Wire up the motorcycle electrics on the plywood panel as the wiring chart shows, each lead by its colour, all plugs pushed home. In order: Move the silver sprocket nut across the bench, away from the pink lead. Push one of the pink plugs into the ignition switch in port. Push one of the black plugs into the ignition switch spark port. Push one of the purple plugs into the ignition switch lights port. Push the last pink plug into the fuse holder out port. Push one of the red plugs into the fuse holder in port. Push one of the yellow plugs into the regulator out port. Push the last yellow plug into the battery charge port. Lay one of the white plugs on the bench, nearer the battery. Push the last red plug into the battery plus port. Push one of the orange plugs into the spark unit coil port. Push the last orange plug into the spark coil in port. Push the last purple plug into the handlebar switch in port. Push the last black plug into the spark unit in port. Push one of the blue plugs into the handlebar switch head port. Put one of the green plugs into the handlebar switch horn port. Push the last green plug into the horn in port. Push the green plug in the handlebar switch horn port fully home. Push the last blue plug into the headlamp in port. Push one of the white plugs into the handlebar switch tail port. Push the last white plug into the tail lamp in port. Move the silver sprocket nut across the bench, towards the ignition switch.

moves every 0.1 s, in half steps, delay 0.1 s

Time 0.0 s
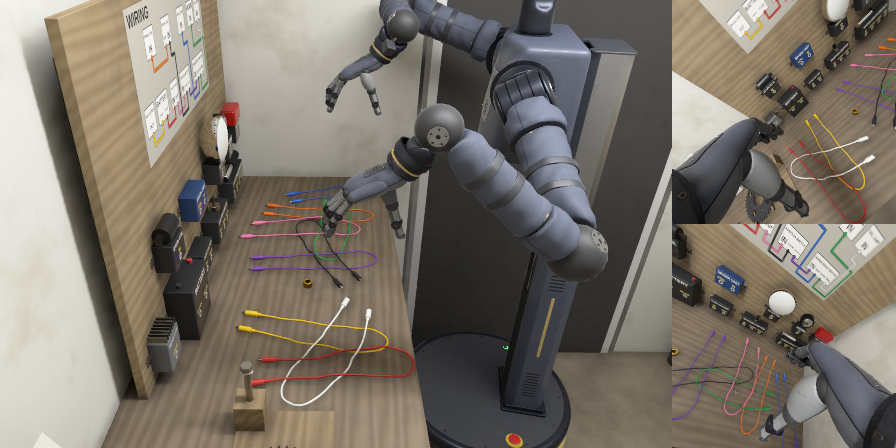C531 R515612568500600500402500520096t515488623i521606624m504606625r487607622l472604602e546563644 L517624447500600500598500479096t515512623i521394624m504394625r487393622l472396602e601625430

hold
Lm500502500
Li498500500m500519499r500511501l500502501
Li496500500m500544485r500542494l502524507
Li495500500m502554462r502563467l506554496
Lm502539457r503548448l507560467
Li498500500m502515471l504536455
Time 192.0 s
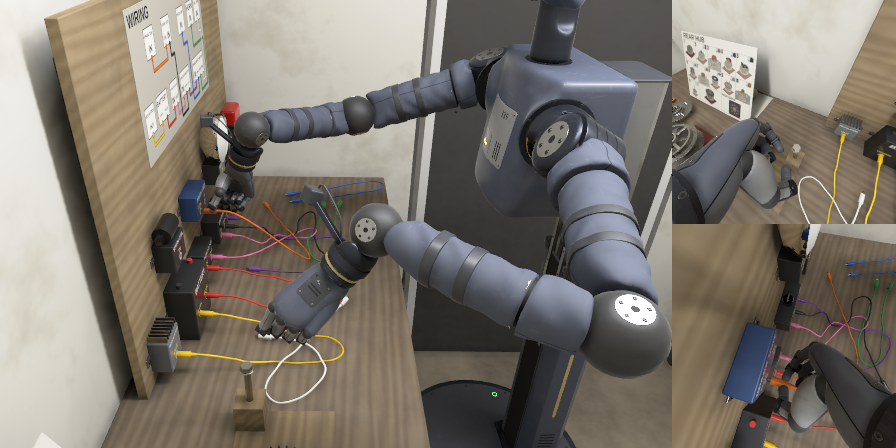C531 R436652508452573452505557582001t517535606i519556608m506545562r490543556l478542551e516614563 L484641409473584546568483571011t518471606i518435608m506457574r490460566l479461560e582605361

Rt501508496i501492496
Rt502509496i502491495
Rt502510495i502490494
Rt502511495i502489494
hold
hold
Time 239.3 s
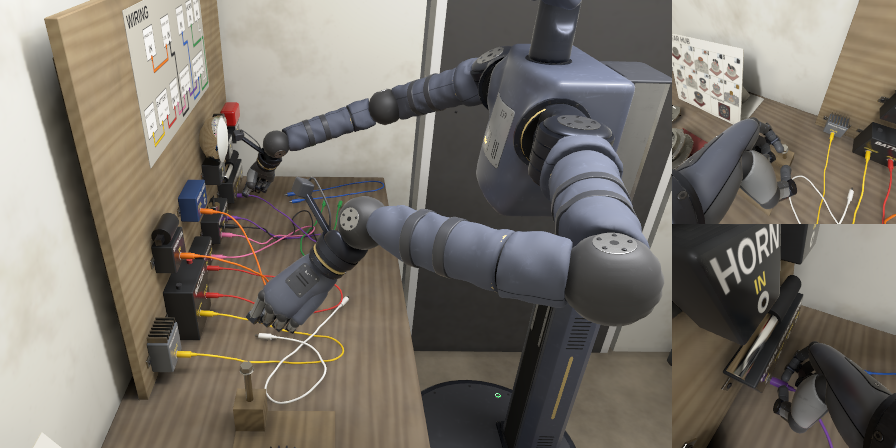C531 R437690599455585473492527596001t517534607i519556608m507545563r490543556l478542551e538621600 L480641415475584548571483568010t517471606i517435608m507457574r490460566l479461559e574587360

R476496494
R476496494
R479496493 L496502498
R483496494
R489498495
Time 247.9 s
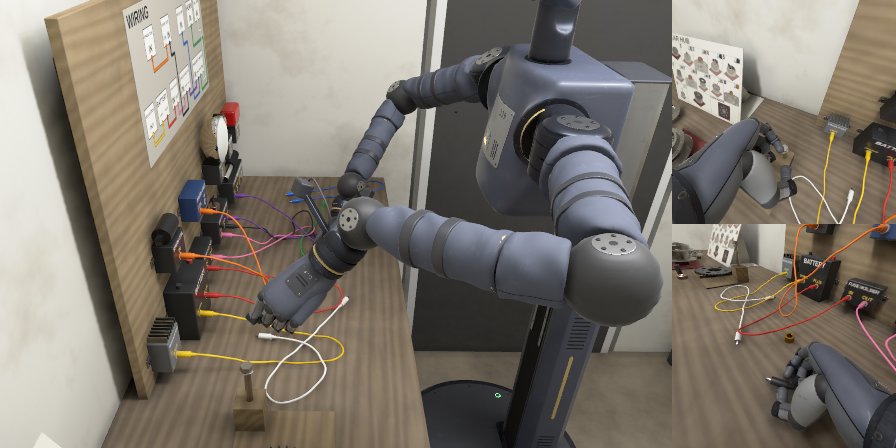C531 R507700522527586456415500448005t518532606i518561608m506543574r490540566l478539559e551619614 L480641415475584548571483568010t517471606i517435608m507457574r490460566l479461559e574587360

Ri501495500
Rt500502500i501495500
Rt500500499i500498499
Rt501506497i501494497m500500498r500501498l500500499
Rt501511495i502490494m500500497r500500497l501500497
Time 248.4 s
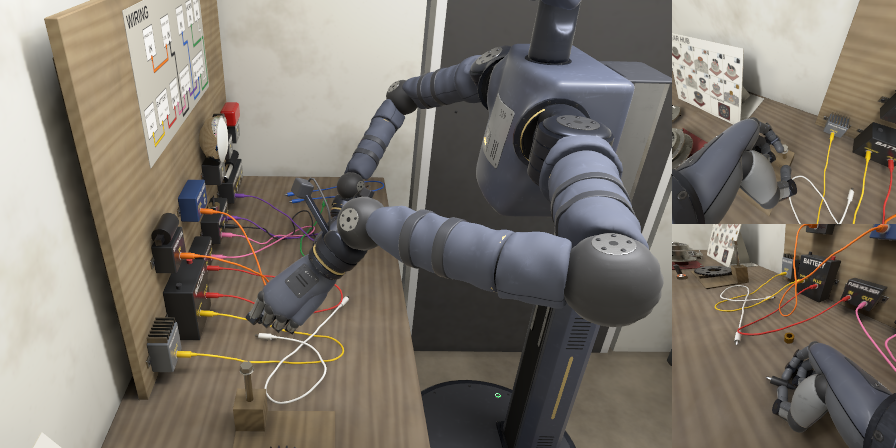C531 R507701523527586456415500448001t518534606i519557608m506543574r490540565l478539559e551619614 L480642415475584548571483568010t517471606i517435608m507457574r490460566l479461559e574587360

Rt501512495i502489494m500500497r500500497
Rm500500497r500500497l501501497
Rt501511494m500500497r500500497
Ri501488493m500500497r500500497l500500498
Rt501511494m500500497r500500497l500500498
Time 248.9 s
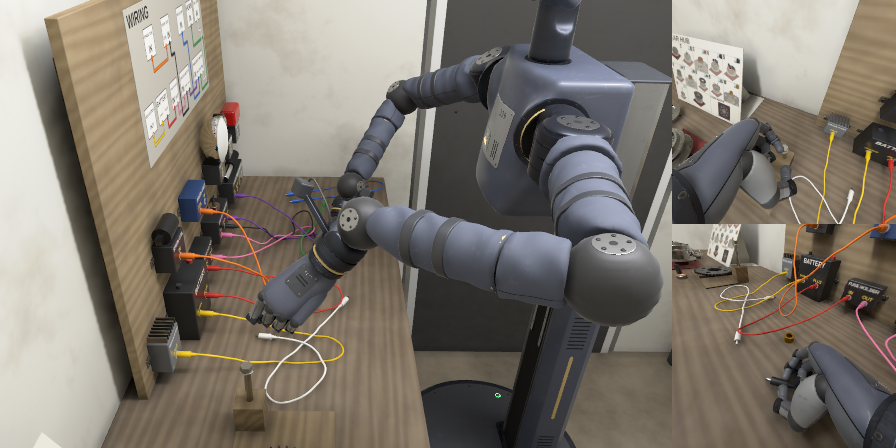C531 R507701523527586456415500448000t518535606i520556608m506543569r490540561l479540555e551619614 L480642415475584548571483568010t517471606i517435608m507457574r490460566l479461559e574587360

R500500500
R500494500t501512494m500500497r500501498l500501498
R502488501t501510495i498490494m500500497l500501498
R500482500t501507497i497493497r500501498
R500478500t501505497i498494497m500501498l500501499
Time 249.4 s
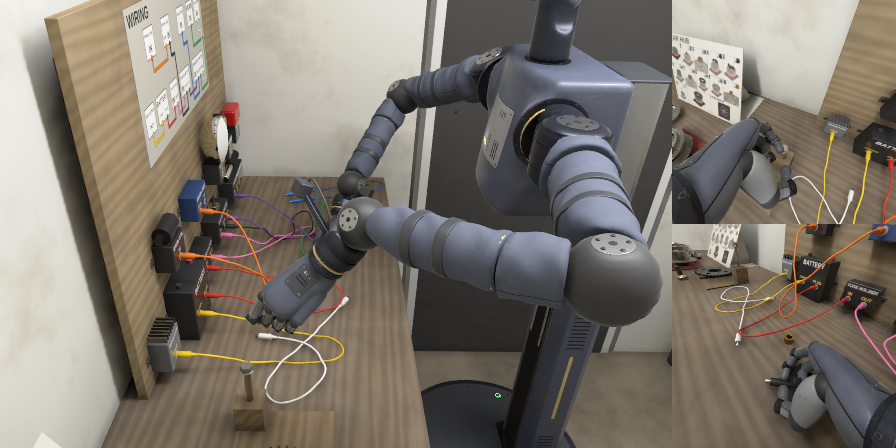C531 R507699523527586457415500448000t517535606i520556608m506544564r490541557l479541552e551618615 L480642415475584548571483568010t517471606i517435608m507457574r490460566l479461559e574587360

R500472500r499501499l500501499
R500470500m500501499
R501482498r499502499
R500494500
hold
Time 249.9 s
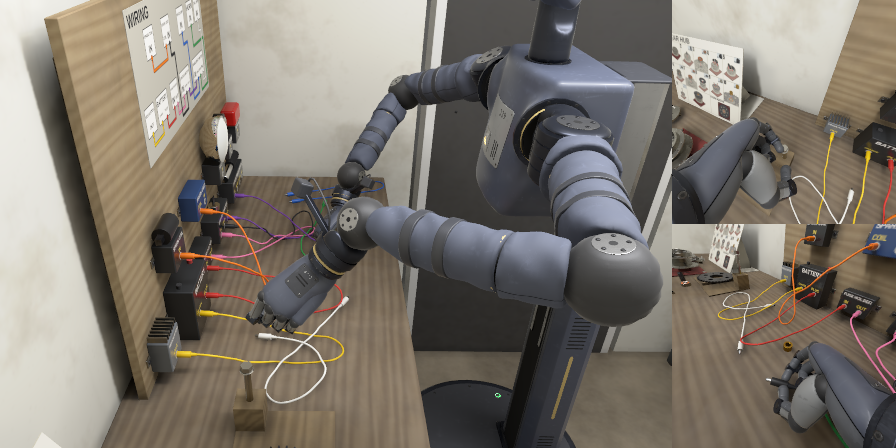C531 R507693523527586456415500448001t517535606i519556608m506545563r490543556l478542551e552616617 L480642415475584548571483568010t517471606i517435608m507457574r490460566l479461559e574587360

R500500500
R500496500500502500500
R500476500500508500500
R498452499501516498500
R494434499502526495500
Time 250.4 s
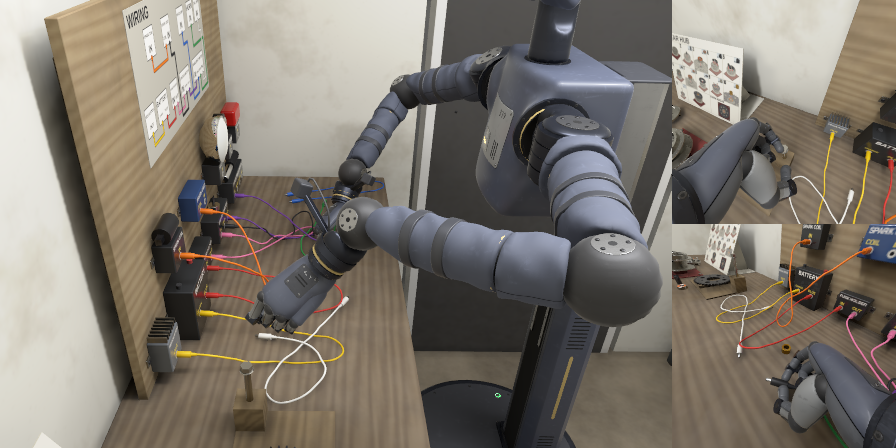C531 R507688522525586455412501453001t517535606i519556608m506545563r490543556l478542551e555616619 L480642415475584548571483568010t517471606i517435608m507457574r490460566l479461559e574587360

R488428501503534493500
R484432502503536493500t501507497i502493496
R480440500502536495500t501508496i502492495
R478448499502536495500t501509496i502491495
R478454499501538492500t501510495i501490494
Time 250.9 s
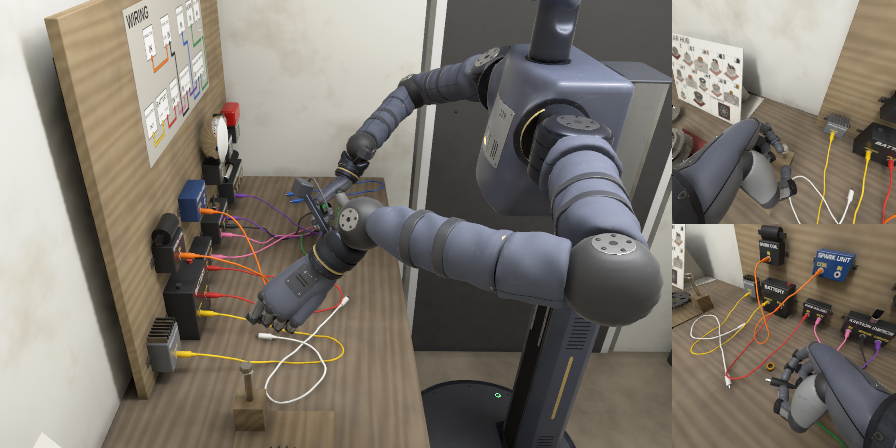C531 R502672523515586451402507481001t517535606i520556608m506545563r490543556l478542551e559616621 L480642415475584548571483568010t517471606i517435608m507457574r490460566l479461559e574587360

R477460498500538491500t502512494i501489493e480502487
R475464497500536491500
R473468497501534492500t501510495i502490494
R472470498501536494500t501506497i502493496
R472474498499536493500i501494497
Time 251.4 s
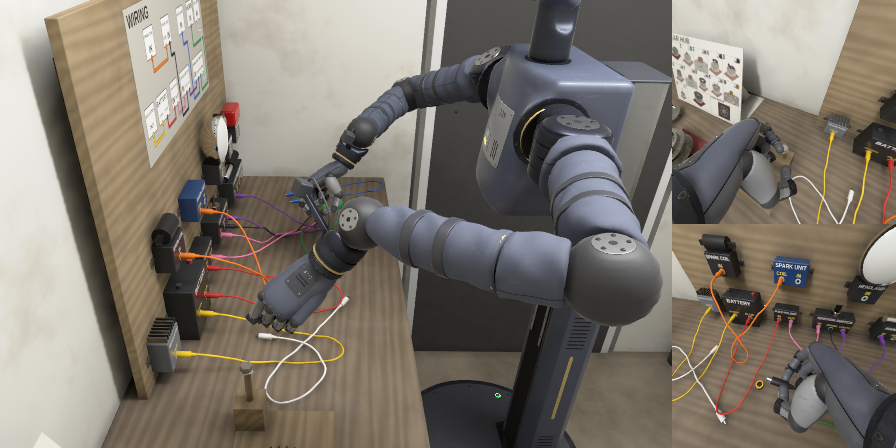C531 R494661522503585448403515520000t517535606i519556608m506545563r490543556l478542551e552618616 L480642415475584548571483568010t517471606i517435608m507457574r490460566l479461559e574587360

R470476498499536493500
R468478499499536493500t501505498
R468480499497536492500t501507497i502493496
R468484499497536492500t500505498i501494497e466502467
R467486496498536495500e465500467
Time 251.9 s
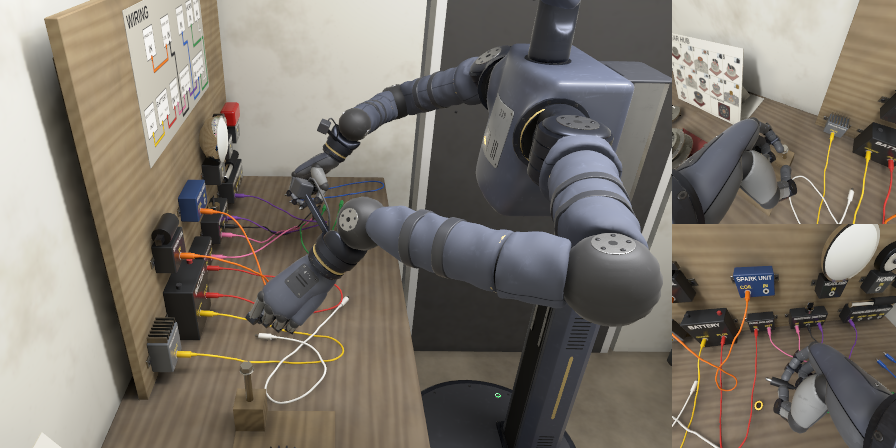C531 R485655521491584447417523551001t517535606i519556608m506545563r490543556l478542551e544620607 L480642415475584548571483568010t517471606i517435608m507457574r490460566l479461559e574586360

R466486498498536495500
R466488498496536494500
R464490497494536493500
R464492497494536493500
R464492497495536496500
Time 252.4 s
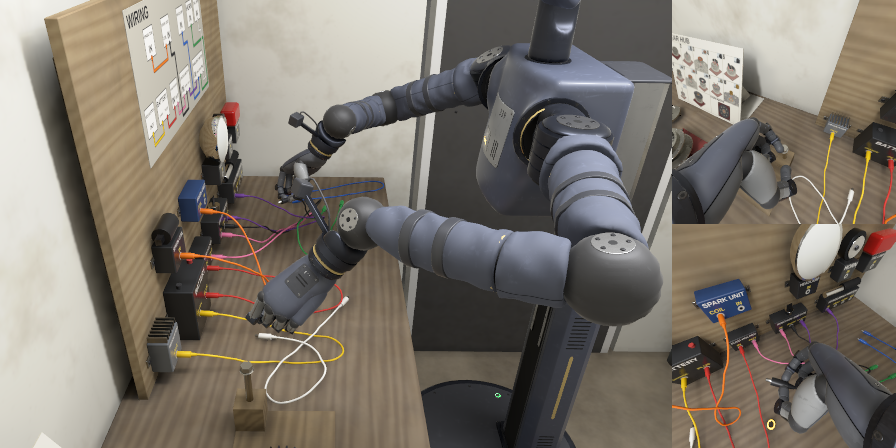C531 R475652521478583449441530575001t516534606i519556608m506545563r490543556l478542551e535622597 L480642415475584548571483568010t517471606i517435608m507457574r490460566l479461559e574586360

R461492498495536496500
R460494497495536496500
R460496497495536498500e475498458
R457498498493536497500e475496458
R455500497493536497500e476496456
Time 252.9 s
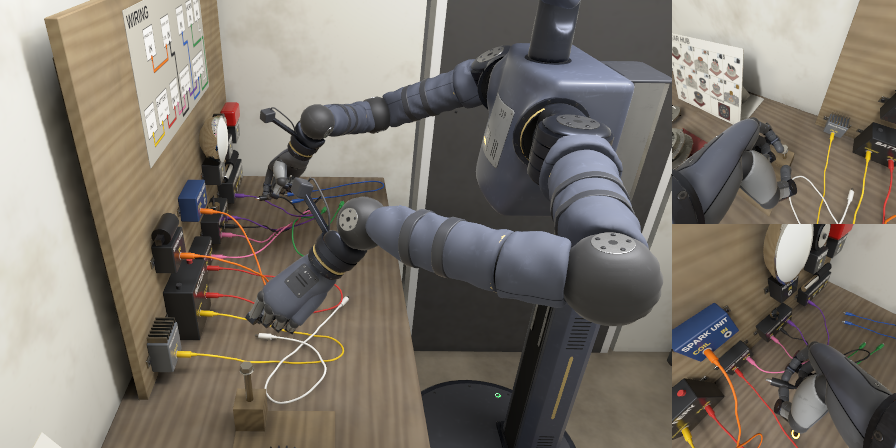C531 R463650520464581454470536588001t516534606i519556608m506545563r490543556l478542551e529622585 L480642415475584548571483568010t517471606i517435608m507457574r490460566l479461559e574586360

R455500497494536499500
R453502497494536499500
R457504498494532499500
R461504498496524500500
R465504500498512499500i501494496
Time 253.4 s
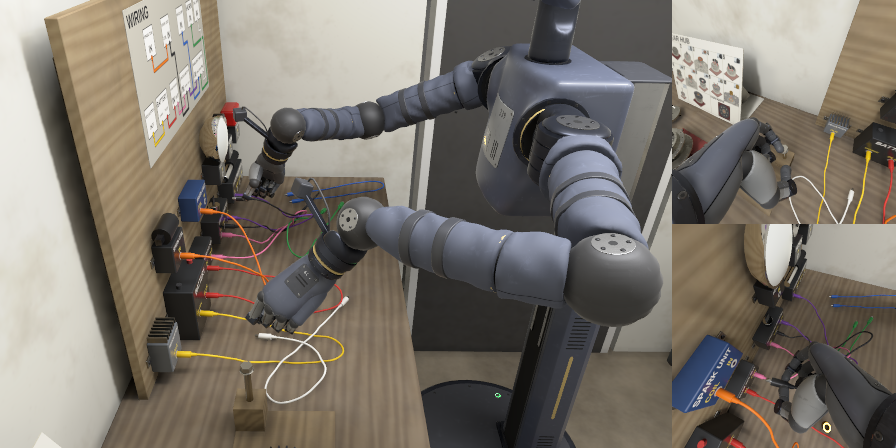C531 R451651520453580462497542591001t516534606i519556608m506545563r490543556l478542551e524621575 L480642415475584548571483568010t517471606i517435608m507457574r490460566l479461559e574587360

R465504500498504499500
R473504501
R483502499
R491500500
hold
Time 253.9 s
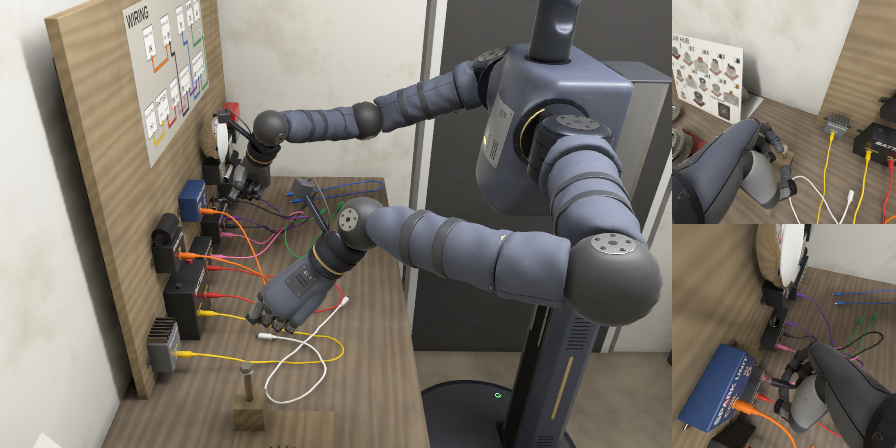C531 R444652519452580463500542591001t516534606i519556608m506545563r490543556l478542551e522619569 L480642415475584548571483568010t517471606i517435608m507457574r490460566l479461559e574587360

hold
hold
hold
hold
R491502500501506498500
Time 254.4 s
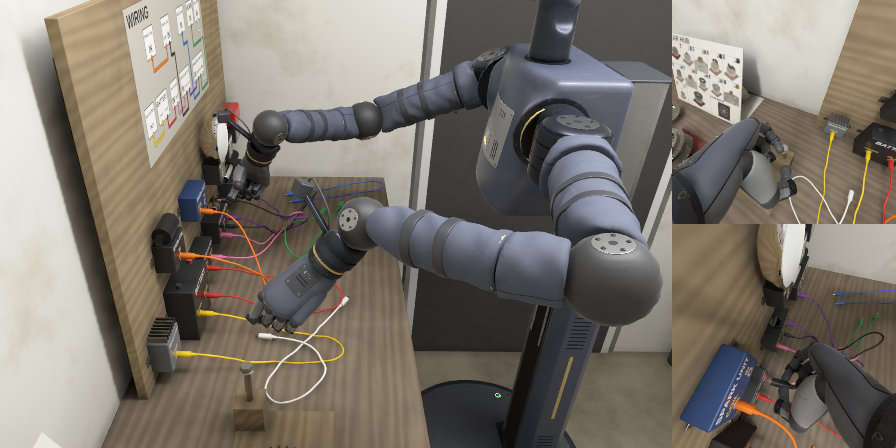C531 R444652519452580463500542591001t516534606i519556608m506545563r490543556l478542551e522619569 L480642415475584548571483568010t517471606i517435608m507457574r490460566l479461559e574587360

R482502501501510494500
R478502501500510491500
R478502501500510491500
R483500499
R489500500
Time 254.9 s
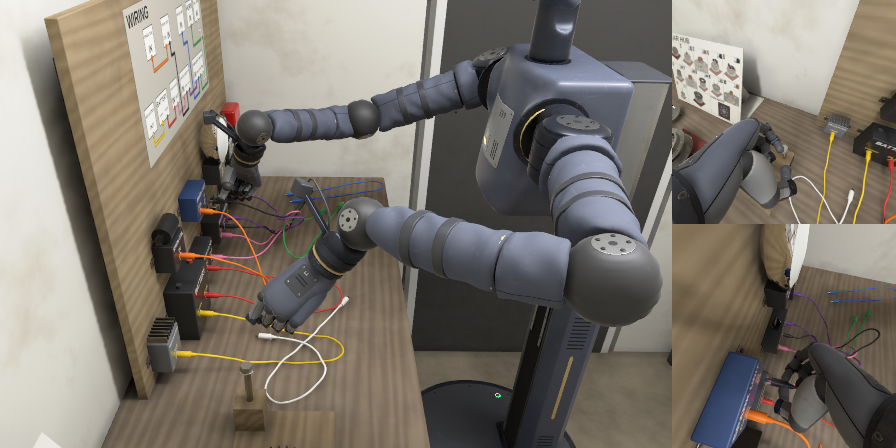C531 R438653519454582467510542590001t516534606i519556608m506545563r490543556l478542551e519616562 L480642415475584548571483568010t517471606i517435608m507457574r490460566l479461559e574587360

R492500503
R493500501
R494500499
R494500499
R496498500
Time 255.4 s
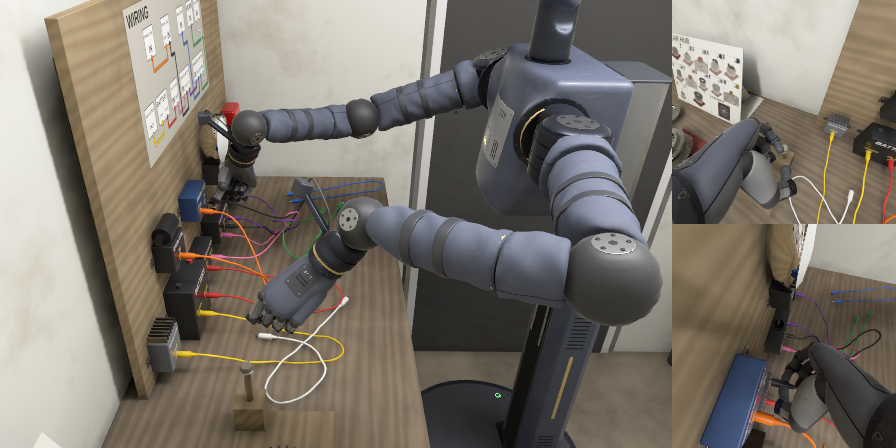C531 R436653520454582467510542590001t516534606i519556608m506545563r490543556l478542551e519615560 L480642415475584548571483568010t517471606i517435608m507457574r490460566l479461559e574587360

R496498500
Rt502507497i502493496
R496500500t502508496i502492495
Rt502509496i502491495
Rt502510495i501490494
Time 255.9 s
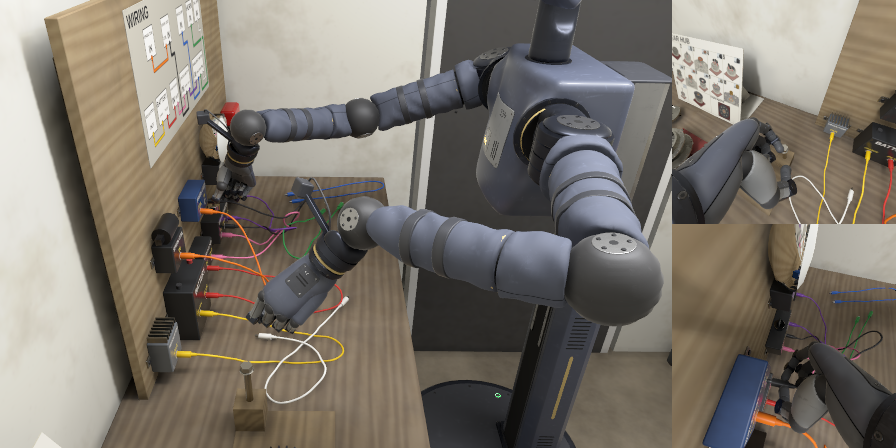C531 R436653520454582467510542590001t516535606i520556608m506545563r490543556l478542551e519615560 L480641415475584548571483568010t517471606i517435608m507457574r490460566l479461559e574587360

Rt502511494i501489493
Rt503512494i502488493
R497500501
hold
hold
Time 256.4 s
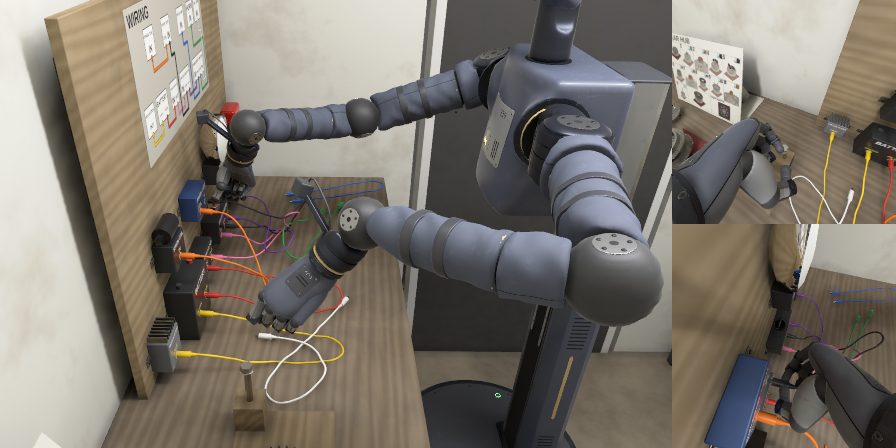C531 R436652520454582467510542590000t516535606i518556608m506545563r490543556l478542551e518614560 L480641415475584548571483568010t517471606i517435608m507457574r490460566l479461559e574587360

hold
R497500503t503514493i503486491
R495500502t504519489i504482487
R490500502t504520488i504481486
R483500503t504521488
R480498504i504480485
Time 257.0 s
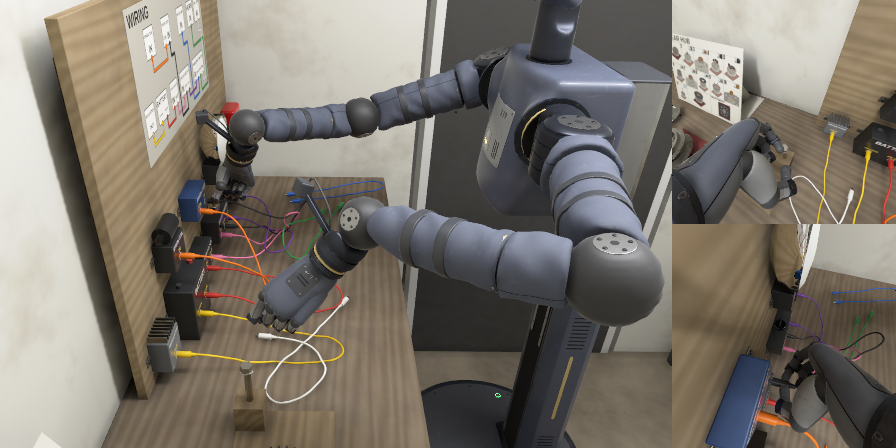C531 R435652520454582467510542590000t515535606i519556608m506545563r490543556l478542551e518614559 L480641415475584548571483568010t517471606i517435608m507457574r490460566l479461559e574587360

R479498504
R477500503
R475500502
R475500502
hold
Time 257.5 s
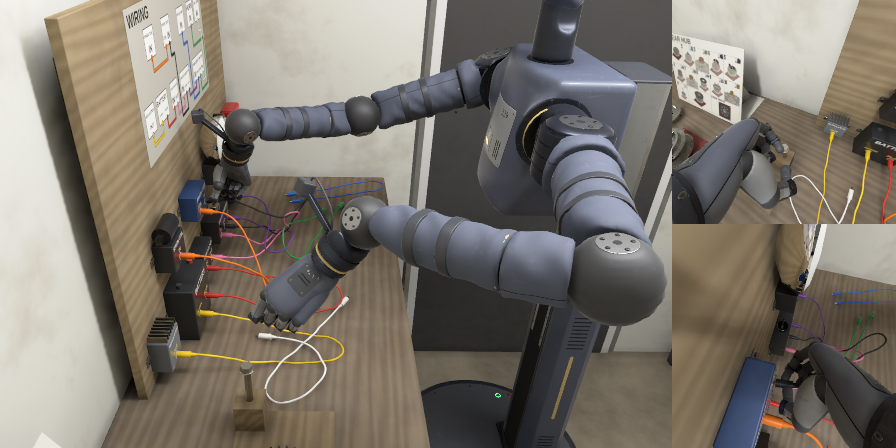C531 R433652520455583467510542590000t510537605i519556608m506545563r490543556l478542551e518612557 L481641415475584548571483568010t517471606i517435608m507457574r490460566l479461559e574587360

R484500502
R491500500e498494504
R497500501500500500500e499494508
R504500500
R504500500
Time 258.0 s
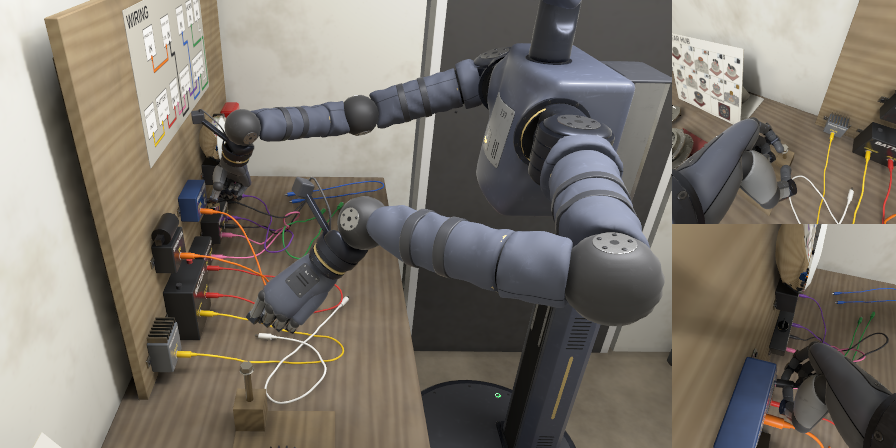C531 R434653520454582467510542590000t511537605i519556608m506545563r490543556l478542551e518612559 L480641415475584548571483568010t517471606i517435608m507457574r490460566l479461559e574586360

R504500500
R504498500t507518489i503482487
Rt506514492i502486491
hold
Rt506513492
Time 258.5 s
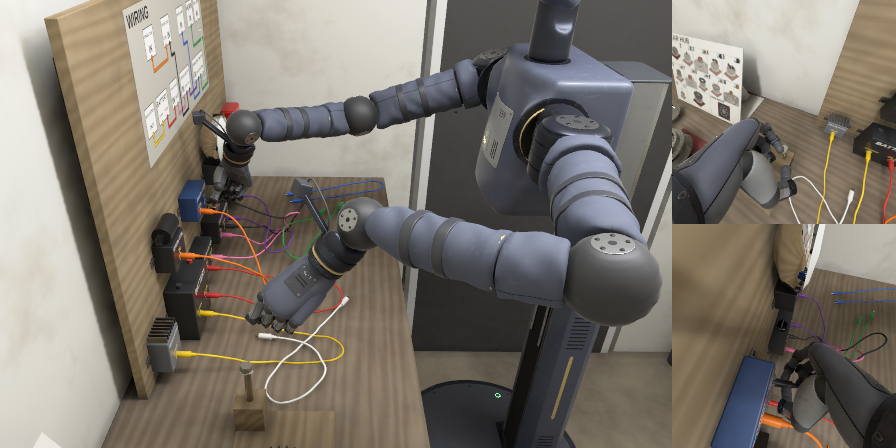C531 R434653520454583467510542590000t513536606i520556609m506545563r490543556l478542551e518613559 L480642415475584548571483568010t517471606i517435608m507457574r490460566l479461559e574587360

Rt505509495i501490494m500501499
Rt505511494i501488493
Rt504509495i500490494
Rt504511494i500488493m500500501
Rt504510495i501490494
hold
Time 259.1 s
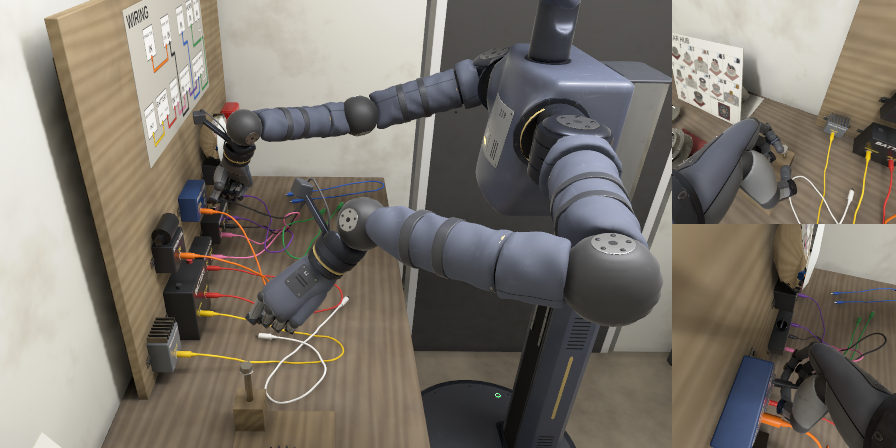C531 R434653520454583467510542590000t513536606i521556609m506546562r490543556l478542551e518613559 L480642415475584548571483568010t517471606i517435608m507457574r490460566l479461559e574587360

hold
hold
Rt502505497i501495497
Rt499500500i500499500
Rt500498500i500501500
R502498501t501497500i500502499
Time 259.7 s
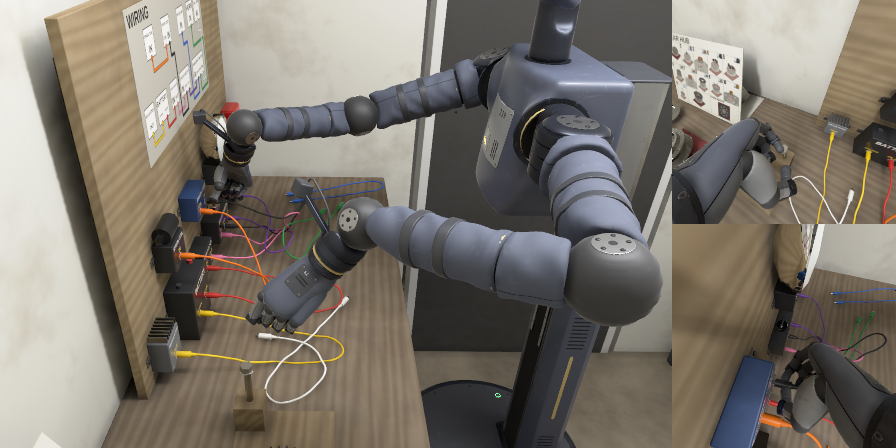C531 R434653520454583467510542590001t512535606i518556609m506546563r490543556l478542551e518613559 L480642415475584548571483568010t517471606i517435608m507457574r490460566l479461559e574587360

Rt501496501i500504499
Rt501495500i499507499m500499503r500499502l500499501
Rt502499500i499505500m500499506r501496503l501498505
Rt503500500m500500506r500499505l500499503
Rt503501500m500500506r500499503l501499505
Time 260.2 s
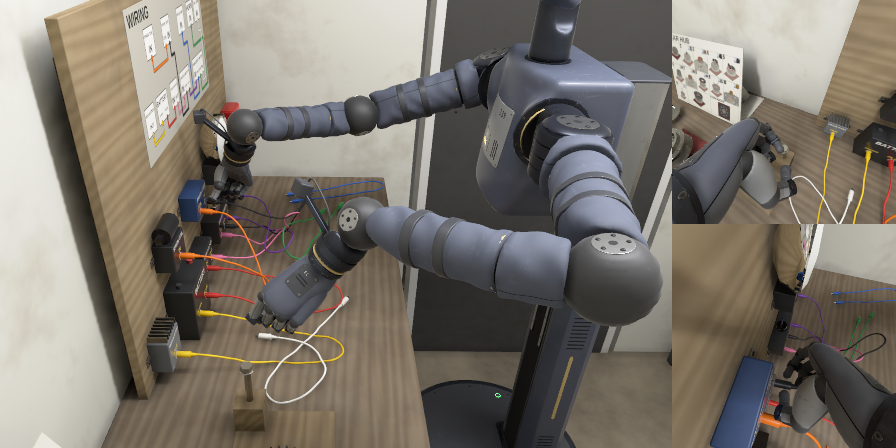C531 R434652520454583467510542590009t515530606i518563608m506545567r490540558l478540554e518613559 L480642415475584548571483568010t517471606i517435608m507457574r490460566l479461559e574587360

R502500501m500499505r500501505l501499504
R506500501500494500500m500499504
R512502503500482500500m500500502r500501503l500499502
R518502504500482500500m500500501r500500502
R522502501500490500500m500500501l500500501
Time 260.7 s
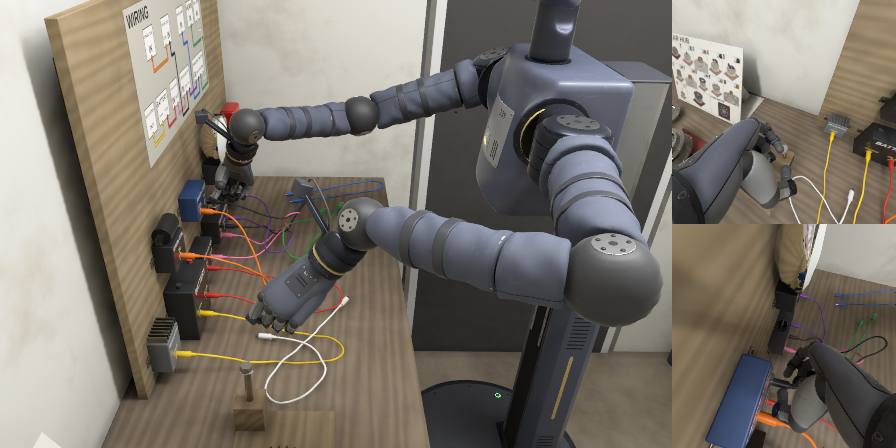C531 R436653520457583463503542591008t517530606i518564608m506544573r490541564l479539559e519615564 L480642415475584548571483568010t517471606i517435608m507457574r490460566l479461559e574587360

R516500498t501500500r500499501
Rr500499501
R502500501
Rt500504500i501495499
Rt500505500
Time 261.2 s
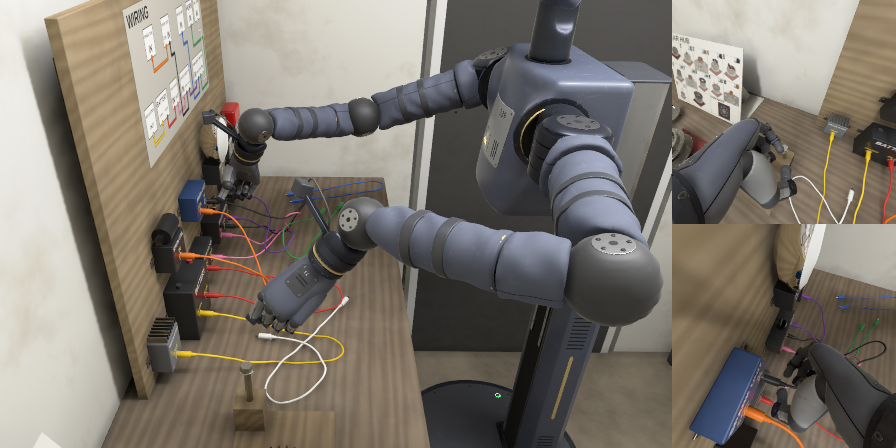C531 R439653520458583462501542591008t518531606i518564608m506544574r490540566l479539559e520616565 L480642415475584548571483568010t517471606i517435608m507457574r490460566l479461559e574587360

Ri501495500
Ri500495500
Rt500501500i500495500
Rt500502500i501495500
Rt500502500i501495500
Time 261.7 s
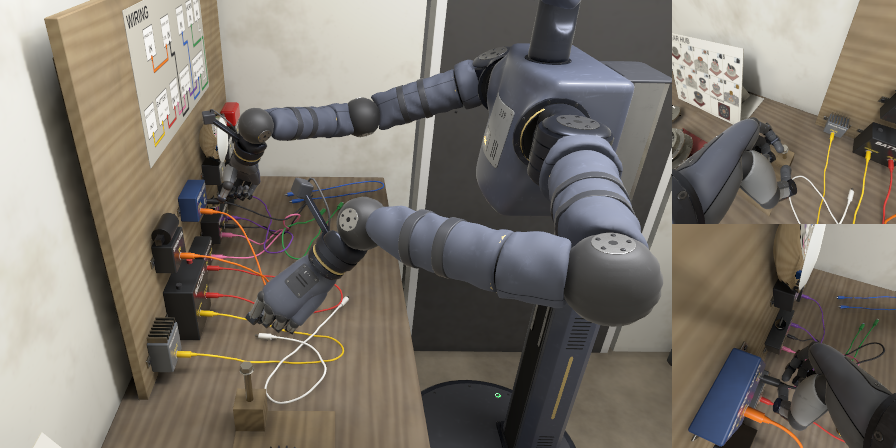C531 R439653520458583462501542591000t518536606i519556608m506544574r490540566l479539559e520616565 L480642415475584548571483568010t517471606i517435608m507457574r490460566l479461559e574587360

Rt500503500i500500499
Rt500503500i499501499
Rt500502498i500496498
Rt501507495i502489495m500500497r500500498l500500498
Rt502512492i503485491r500500497l501500497
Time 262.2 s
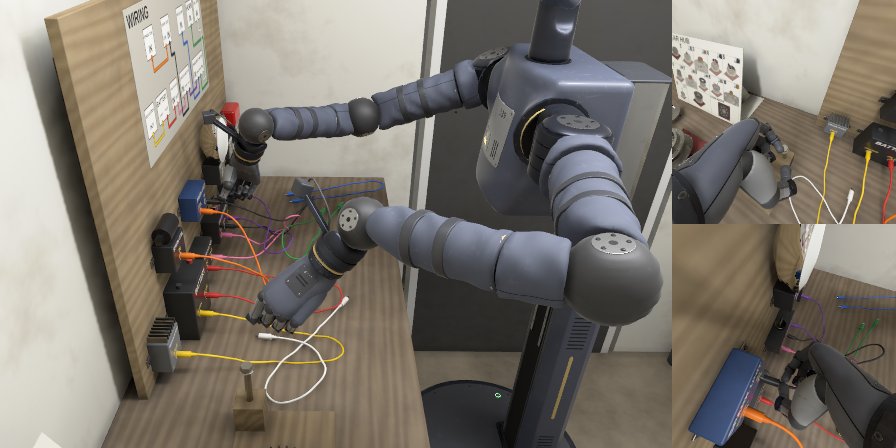C531 R439653520458583462501542591000t517537606i519554608m506544574r490540566l479539559e520616565 L480642415475584548571483568010t517471606i517435608m507457574r490460566l479461559e574587360

Rt502513492m500500497r500500497
Rt502515491i503485490m500500497r500500497l501501497
Rt502511493i502489493m500500497r500500497
R499498497t502509494i502490494m500500497r500500497l500500498
R499498497t502507495i502492495m500500497r500500497l500500498
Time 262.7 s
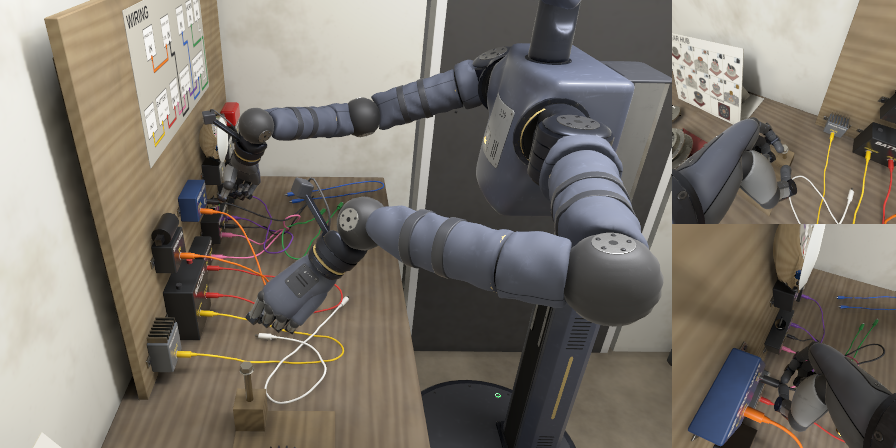C531 R439653520458583462501542591000t517537607i519553608m507544569r490540561l479540555e520616565 L480642415475584548571483568010t517471606i517435608m507457574r490460566l479461559e574587360

R496498498t502509494i502491494m500500497l500500498
R492498499t501511493i501490493m500500497r500501498l500501498
R485498500t501512492i501489493m500500497r500501498l500501498
R482498501t502514491i502488492m500501498
R478496501t502516490i501488493m500501498r499501499l500501499
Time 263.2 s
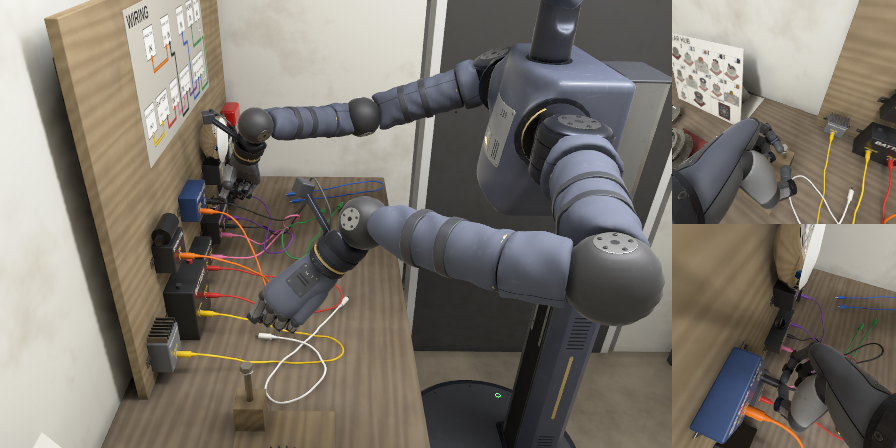C531 R438652520458582462501542591000t518539605i520549606m507544564r490541557l478541552e519615564 L480641415475584548571483568010t517471606i517435608m507457574r490460566l479461559e574586360

R482500501t502514493i502488493m500501499
R488500501t502513494i502489494r500501499
R493502501t502514492i502488492r500502499
Rt502515492
hold
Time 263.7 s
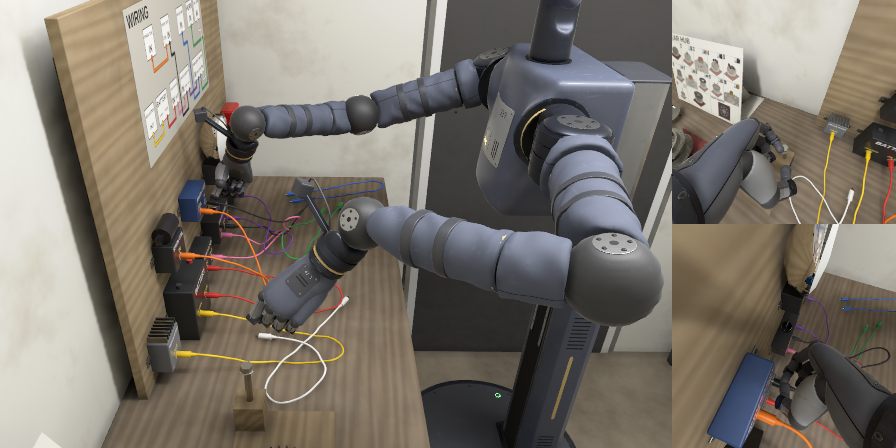C531 R435651520458583462501542591000t517539605i520549607m507545563r490542556l478542551e518613562 L480641415475584548571483568010t517471606i517435608m507457574r490460566l479461559e574586360

R504506500
R512506499
R518506499t502511494i502491494m500501498r500501498l500501498
R517504501t501505497i501495497m500501497
R511504500t501503498i501497498m500500501r499500500l500500501
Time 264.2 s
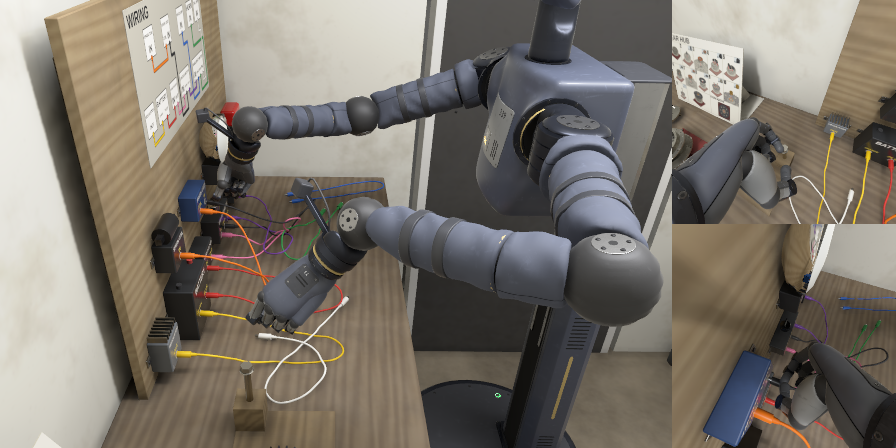C531 R437652520458583462501542591000t517539606i520549607m507546561r490544555l478542550e519615564 L480642415475584548571483568010t517471606i517435608m507457574r490460566l479461559e574587360

R503502499i500498498m500498504r500499504l501498503
Rt501505498i499497498m500498506r500498505l501498504
Rm500499505l501499503
Rt501506498i501496498r500499502
Rt501506497i501495497
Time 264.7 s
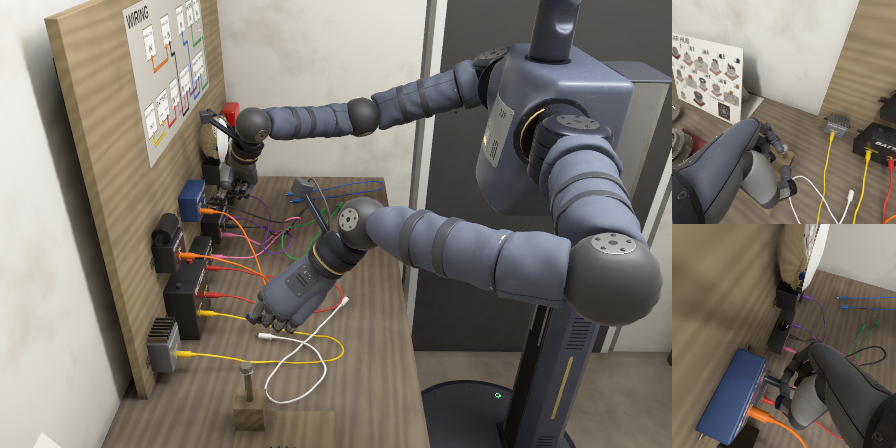C531 R438652520458583462501542591000t517539606i520550607m507544567r490542559l479541554e519615564 L480642415475584548571483568010t517471606i517435608m507457574r490460566l479461559e574587360

Rt501507497i501494497
Rt501507496m500500499r500500499
Rm500500497r500501498l500500499
R497500501l500501498
R496500500m500500497r500501498
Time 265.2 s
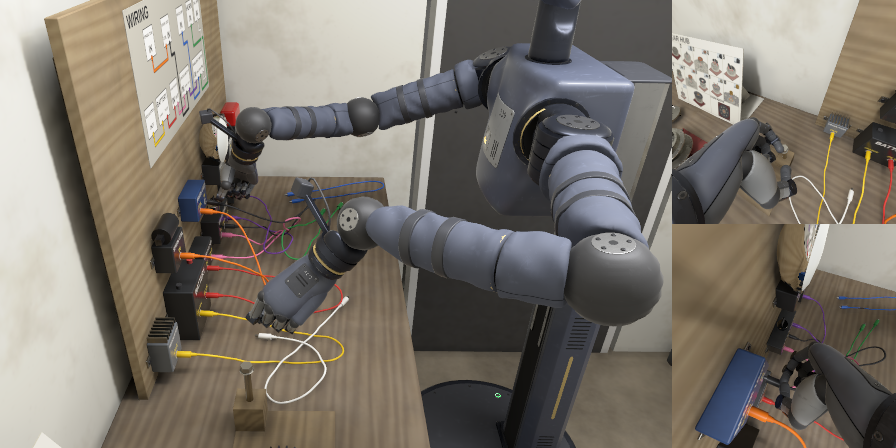C531 R438652520458583462501542591000t517540606i520550607m507544566r490542559l478541554e519615564 L480642415475584548571483568010t517471606i517435608m507457574r490460566l479461559e574587360

R494500499m500501498r500501498l500501498
R494502499i500494496
Rt502509495i501493495
R500502500i500492495
Rt502505497i500496497m500499502r500499502l500499501
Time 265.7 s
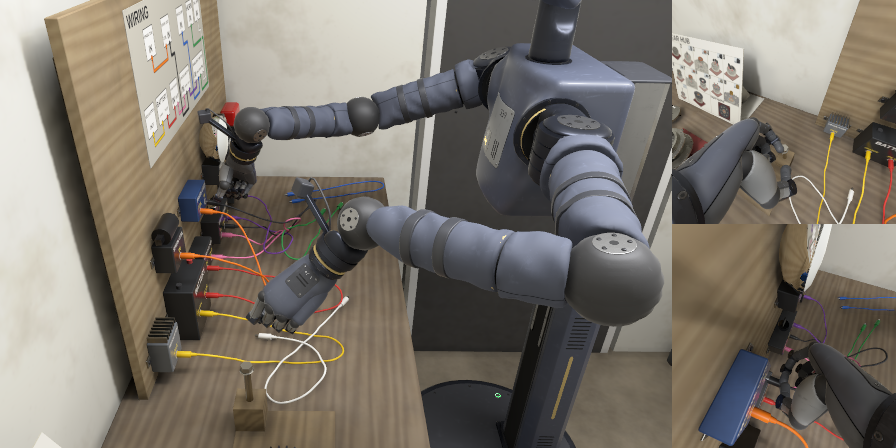C531 R437652520458583462501542591000t516540605i520550607m507545563r490543556l478542551e519615563 L480642415475584548571483568010t517471606i517435608m507457574r490460566l479461559e574587360

Rt501497501i499506500m500500504r500498504l501498505
Rt501491502i498513501m500499509r500499506l500499505
Ri497512501m500499508r500499504l500499503
Rt500493501l500500502
Rt500498499m500500503r500500502
